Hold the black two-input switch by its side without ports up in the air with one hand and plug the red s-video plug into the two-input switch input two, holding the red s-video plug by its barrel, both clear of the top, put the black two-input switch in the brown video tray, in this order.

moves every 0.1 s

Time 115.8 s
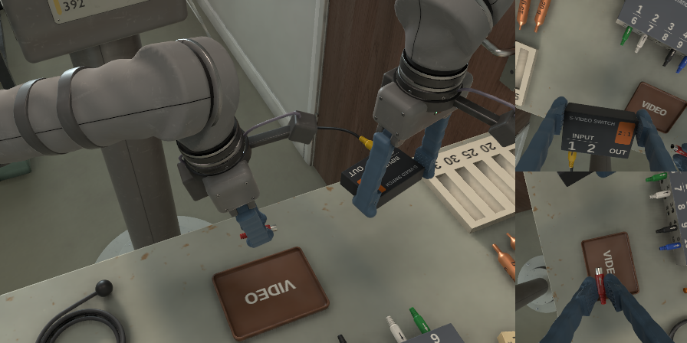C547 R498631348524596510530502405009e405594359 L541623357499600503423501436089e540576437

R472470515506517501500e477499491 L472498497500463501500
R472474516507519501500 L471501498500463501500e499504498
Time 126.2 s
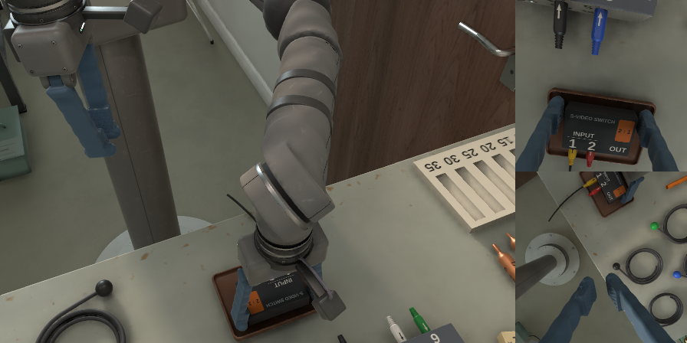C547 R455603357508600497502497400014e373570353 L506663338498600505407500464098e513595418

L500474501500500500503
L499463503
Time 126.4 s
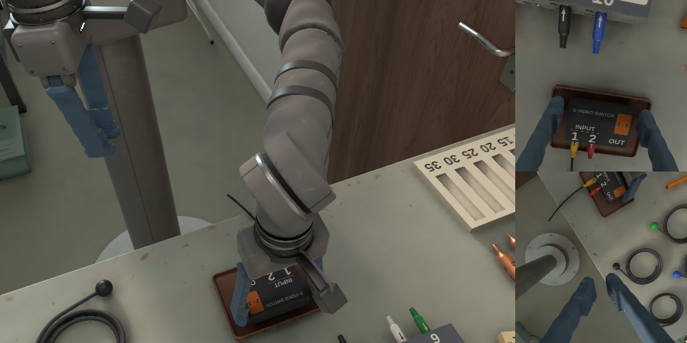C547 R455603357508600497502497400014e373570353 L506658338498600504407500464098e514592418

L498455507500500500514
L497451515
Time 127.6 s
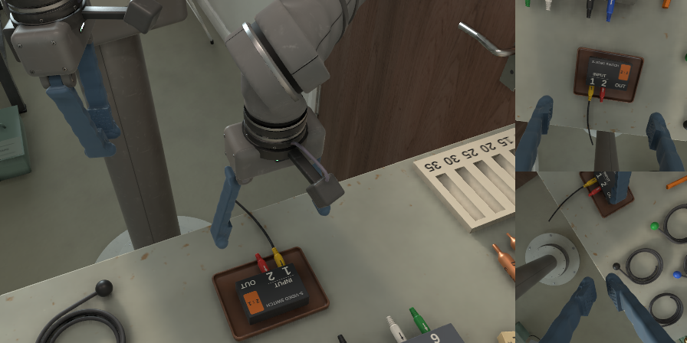C547 R455603357508600497502497400014e373570353 L503632350499600505407500464124e528577427

hold
hold
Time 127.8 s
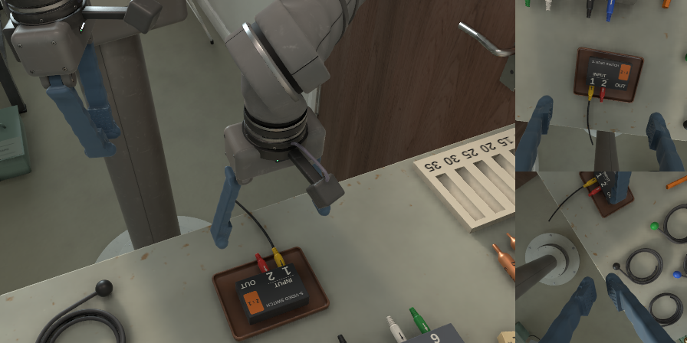C547 R455603357508600497502497400014e373570353 L503632350499600505407500464124e528577427

hold
hold
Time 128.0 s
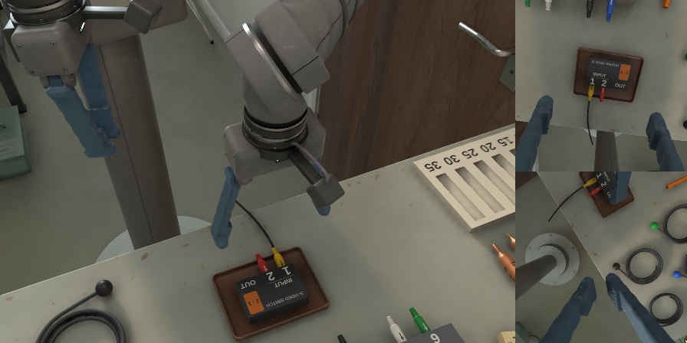C547 R455603357508600497502497400014e373570353 L503632350499600505407501464124e528577427

hold
hold
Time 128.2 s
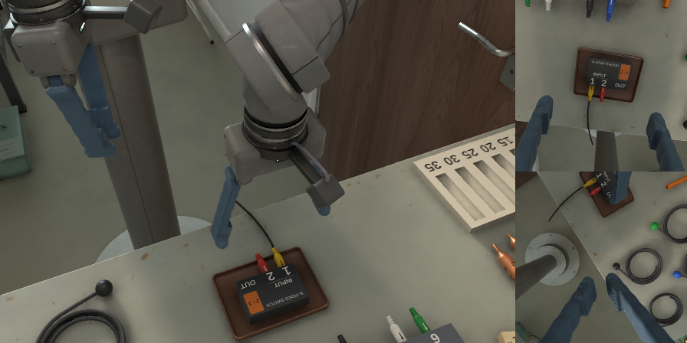C547 R455603357508600497502497400014e373570353 L503632350499600505407501464124e528577427

done
